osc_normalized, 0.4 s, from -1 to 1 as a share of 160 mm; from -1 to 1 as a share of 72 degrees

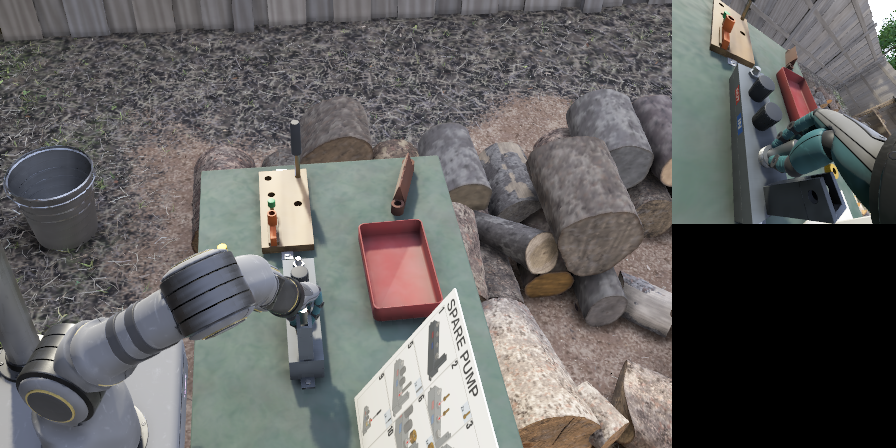R 370 263 80, -1 1 -100, 72 70 0, 9, tips 12 27 104, 20 48 105, 5 49 106. Base. Camera 351 -682 1194, 6 73 -68, 100 -9 -1

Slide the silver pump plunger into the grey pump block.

[0.002, 0.001, -0.002, 0.000, 0.000, 0.000, 1.00, -0.001, -0.060, 0.016, 0.004, 0.032, 0.010, 0.002, 0.032, 0.010, 0.000, 0.000, 0.000]
